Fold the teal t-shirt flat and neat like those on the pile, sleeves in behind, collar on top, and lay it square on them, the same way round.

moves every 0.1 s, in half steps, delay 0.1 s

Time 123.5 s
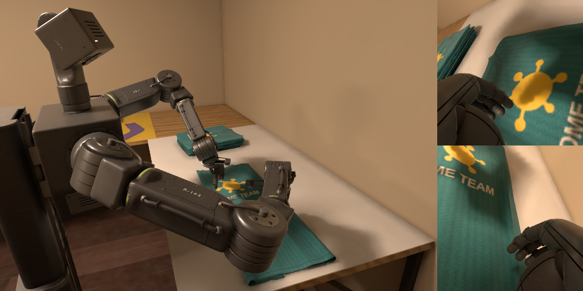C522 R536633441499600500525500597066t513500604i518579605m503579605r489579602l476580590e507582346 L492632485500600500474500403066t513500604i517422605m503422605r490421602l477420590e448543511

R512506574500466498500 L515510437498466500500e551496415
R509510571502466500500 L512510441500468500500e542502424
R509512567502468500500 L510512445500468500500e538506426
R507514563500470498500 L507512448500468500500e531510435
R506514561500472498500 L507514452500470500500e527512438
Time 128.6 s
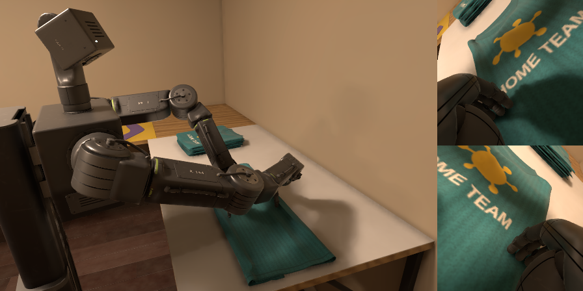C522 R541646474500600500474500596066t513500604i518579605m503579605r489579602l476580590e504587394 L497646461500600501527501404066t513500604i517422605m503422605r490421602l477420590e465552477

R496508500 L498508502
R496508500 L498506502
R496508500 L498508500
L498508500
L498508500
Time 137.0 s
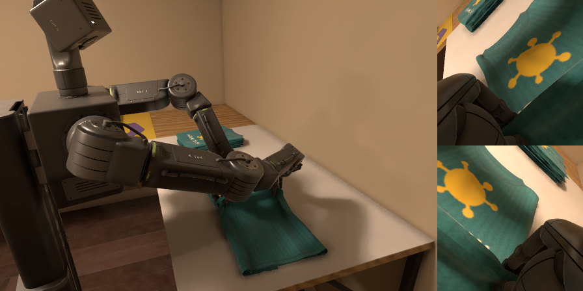C522 R540636474500600500474500596003t512527605i518542605m504543605r489540603l477540592e504578395 L497636461500600501527500404002t513473605i519458605m507458606r489459603l477460591e465543477

R498444500e497444508 L498444502e500448500
R496446500e497446508 L498446500e500450500
R496442500e497446508 L498444500e500448500
R496442500e497444506 L498444500e500448500
R496444500e497446508 L498444500e500448500
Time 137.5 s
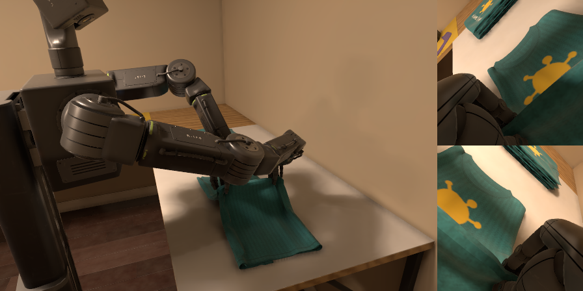C522 R541626474500600500474500596003t512527605i518542605m504543605r489540603l477540592e504567395 L497626461500600501527500404002t513473605i519458605m507458606r489459603l477460591e465532477

R496446500e497446508 L496448500e500450500
R496446498e497446508 L496448500e500450502
R496444500e497444508 L496446500e500450500
R496444500e497444508 L498446500e500450502
R496446500e497446508 L498446500e500450500
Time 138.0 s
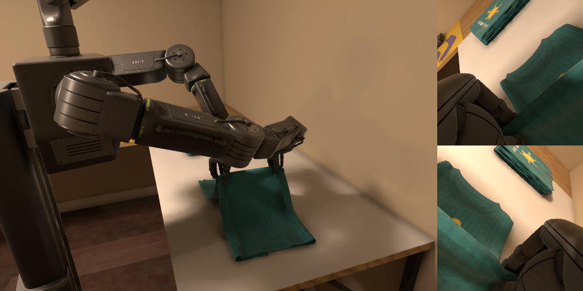C522 R541614474500600500474500596003t512527605i518542605m504543605r489540603l477540592e504556395 L497614461500600501527500404002t513473605i519458605m507458606r489459603l477460591e465521477

R496446500e497446508 L498446502e500450500
R496448498e497448508 L498448502e500450500
R496446498e497446508 L498446502e500450500
R496446498e495446510 L496448500e500452500
R494452499e493446513 L496454500e502454498
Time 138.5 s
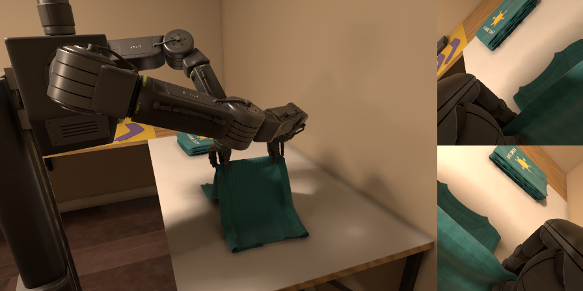C522 R541605474500600500474500596003t512527605i518542605m504543605r489540603l477540592e504546395 L497604461500600501527500404002t513473605i519458605m507458606r489459603l477460591e465510477

R494464499e493456513 L496466500e500466498
R494478499 L496480500
L498490500
hold
L498496500
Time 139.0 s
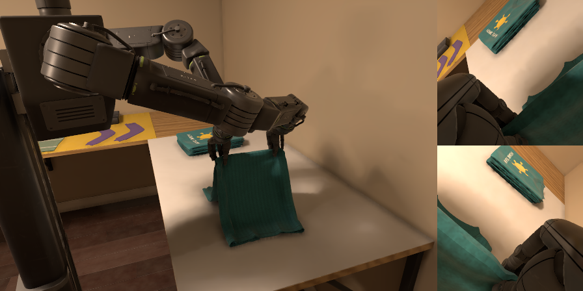C522 R541598474500600500474500596003t512527605i518542605m504543605r489540603l477540592e504538395 L497598461500600501527501404002t513473605i519458605m507458606r489459603l477460591e466504477

hold
hold
hold
R496488500 L496490500498500500500
R496480500 L496480502
R498472500498498500500 L496472502496500500500
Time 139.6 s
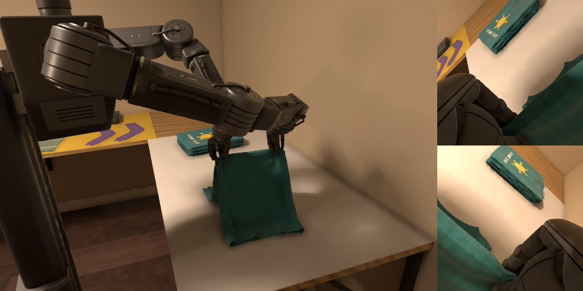C522 R541597474500600500474500596003t512527605i518542605m504543605r489540603l477540592e504538395 L497597461500600500527500404002t513473605i519458605m507458606r489459603l477460591e465503477

R496466500 L496468502
R496462500496500500500 L496464502496500498500
R496460500 L494462501
R496458498496500498500 L496458502496500500500e493466509
R498456498 L494456501496500500500e491462511
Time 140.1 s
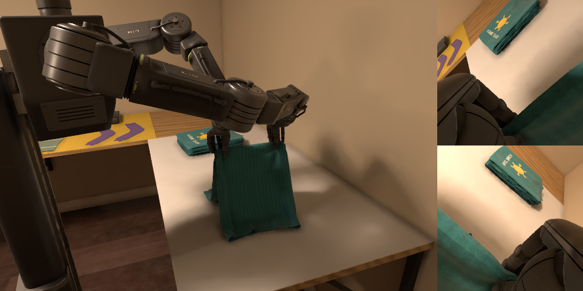C522 R541591474500600498473502596003t512527605i518542605m504543605r489540603l477540592e505536394 L497591461501600498527498404002t513473605i519458605m507458606r489459603l477460591e464498480

R498450498496500498500 L496452502496500500500e491462509
R498448498496500500500 L494450501496502500500e489462513
R496446498 L496448502496502500500e487458511
R496442498496502500500 L496444504496504500500e485454510
R496440496498506500500 L495440506496504500500e483452510
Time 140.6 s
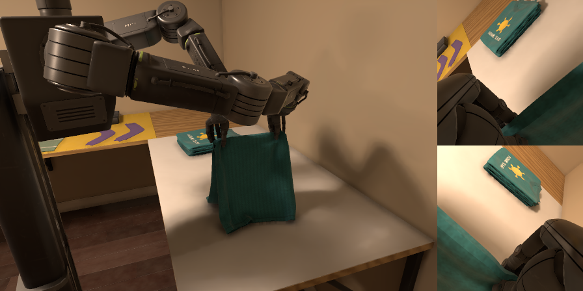C522 R541583473501600496473504596003t512527605i518542605m504543605r489540603l477540592e508531392 L497583461501600495526495404002t513473605i519458605m507458606r489459603l477460591e462490482

R496434496498508500500 L493436505498506500500e481450510
R497432494498508500500 L493432507498508500500e479448510
R497430494498508500500 L493430507498510500500e477448510
R497432492498508500500 L493434509498510500500e475450511
R497436492498510500500 L493438511500510500500e475454511
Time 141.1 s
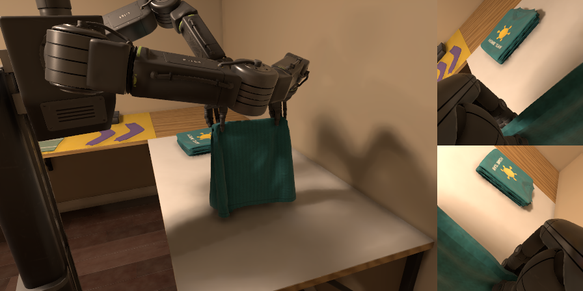C522 R541569472501600494478506597003t512527605i518542605m504543605r489540603l477540592e510526389 L496569462501600493521493402002t513473605i519458605m507458606r489460603l477460591e458479484

R497444490500516500500 L493446513500514500500e474460513
R495450489502520500500 L494452515502520500500e474464513
R495458485502526500500 L494456519502526500500e473460507
R494460483504528498500 L494460523504528498500e472454499
R494462479504530498500 L493462527504528498500e470456503
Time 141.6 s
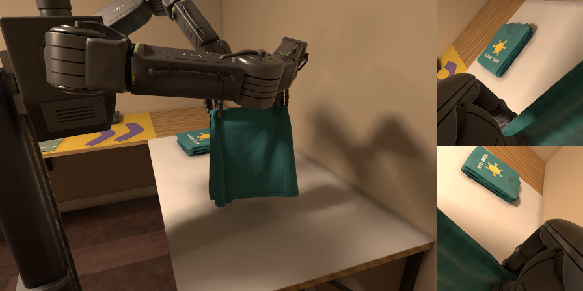C522 R541559471501600495489505599003t512527605i518542605m505543605r489540603l477540592e512521384 L496559465501600493510493401002t513473605i519458605m507458606r489460603l477460591e453470486

R492464479504530498500 L493464529506530499500
R490466479504530500500 L493466531506530501500
R490470479504530500500 L492470535506530501500
R490472481504530500500e504484464 L494474538504530500500
R488474483506530501500 L494476538504532498500
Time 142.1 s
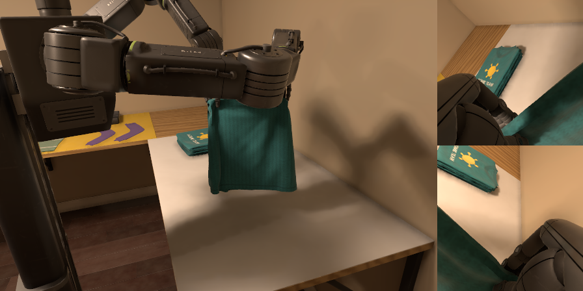C522 R540552466500600497510503599003t512527605i518542605m505543605r489540603l477540592e514518375 L495552471500600497490497401002t513473605i519458605m507458606r489460603l477460591e446462488

R486476484506530501500 L496478536504532498500
R483480486504530498500 L494480534506532499500e472492537
R481482488504530498500 L495482532506530499500
R481484490504530496500 L497484532506530497500
R481486490506530497500 L498486534506530497500m497511494
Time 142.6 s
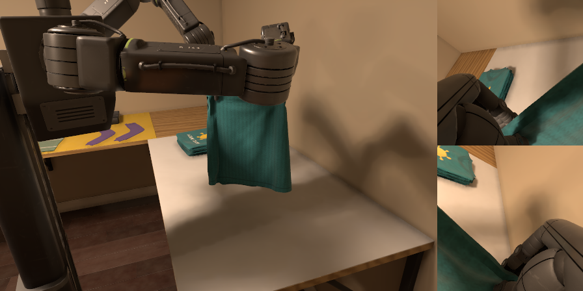C522 R538548463501600501533499594003t511527605i518542605m505544605r489540603l477540592e514516369 L494548479500600501466501406002t514473605i519458605m507458606r489460603l477460591e440459495

R479486490506530497500 L498488534504530496500
R477488490506530497500 L499488532506530497500
R475488489504530496500 L499490532505528494500
R475490491504530496500 L499490530507528495500
R475490491504528496500 L501490530504528496500e472510541
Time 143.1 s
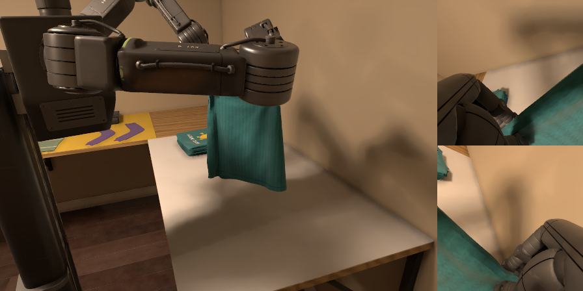C522 R534545461504600505552494585003t511527605i518541605m505544605r489541603l477540592e514515365 L495546486504600504447505415002t514473605i519458605m505458606r489460603l477460591e434458502

R475492491506528497500 L501492530506528497500r501502499e472522551
R475492491504526496500e500486498 L501492528504528496500e470530559
R477494492504526496500e502474498 L501494526504526496500e472530553
R477494494504526496500e502464502 L501494524505526494500e471530549
R477494494504524496500e502466504 L502494522505524494500e473530545
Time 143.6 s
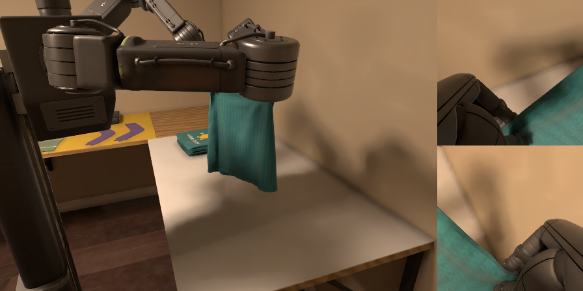C522 R530544460507599508567489573003t511527605i518541605m505544605r489541603l477540592e514514364 L496544492507600506432509427002t514473605i519458605m505458606r489460603l477460591e427461511

R477494494504524496500e501472508 L502494520505524494500e473530543
R476494496502522496500e501476512 L504494521505522494500e474530541
R478496496503522494500e500478516 L504496519505522494500e474530537
R476496497503520494500e500480518 L504496519503522494500e474530534
R478494498505520494500e500478518 L504496517503520494500e474530534
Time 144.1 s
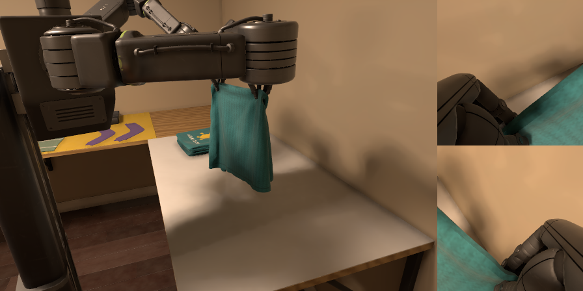C522 R526544459511599509577486562003t511527605i518541605m505544605r489541603l477540592e515508365 L497543496511599508423514438002t514473605i519458605m505458606r489460603l477460591e422467520

R478496498502518496500e500474520 L504496517503518494500e477530532
R480496498502518496500e498466520 L503496514503518494500e479530528
R480498498502516496500e498458522 L503498512502516496500e479530526
R482498498502516496500e496450524 L503498512502516496500e482530522
R482498498502516498500e494446523 L503498510502514496500e484530522
